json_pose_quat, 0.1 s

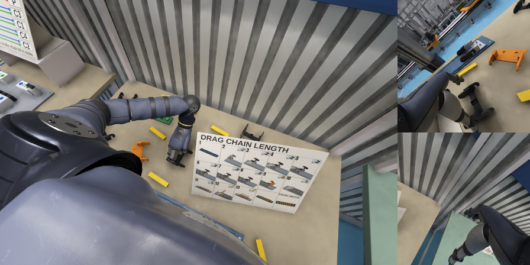R 441 -440 422, 0 0 -100, 100 0 0, 96, tips 15 -12 123, 21 106 124, 4 106 125, -13 107 122, -28 104 102. L 326 287 77, 0 0 -100, 99 12 0, 96, tips 15 12 123, 24 -105 124, 6 -106 126, -10 -40 66, -21 -39 60. Base. Camera 107 36 758, 43 28 -86, 55 -84 0
{"right": {"position": [0.441, -0.440, 0.422], "rotation": [0.000, -0.707, -0.707, 0.000], "gripper": 0.096, "thumb": [0.015, -0.012, 0.123], "index": [0.021, 0.106, 0.124], "middle": [0.004, 0.106, 0.125], "ring": [-0.013, 0.107, 0.122], "little": [-0.028, 0.104, 0.102]}, "left": {"position": [0.326, 0.287, 0.077], "rotation": [0.001, -0.664, -0.748, 0.000], "gripper": 0.096, "thumb": [0.015, 0.012, 0.123], "index": [0.024, -0.105, 0.124], "middle": [0.006, -0.106, 0.126], "ring": [-0.010, -0.040, 0.066], "little": [-0.021, -0.039, 0.060]}, "base": [0.000, 0.000, 0.000]}

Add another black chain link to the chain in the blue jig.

{"right": {"position": [0.440, -0.440, 0.423]}, "left": {"position": [0.325, 0.286, 0.074], "rotation": [0.000, -0.664, -0.748, 0.000], "index": [0.024, -0.105, 0.125], "ring": [-0.010, -0.040, 0.065]}}
